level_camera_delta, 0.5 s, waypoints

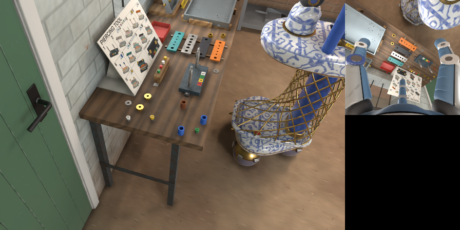R 398 542 1411, 0 100 0, -24 0 -97, 142, tips 0 -82 147, 71 41 147, -71 41 147. Base. Camera 1745, 4 75 66, 100 -5 0

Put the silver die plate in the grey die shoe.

R500499500 B544503494
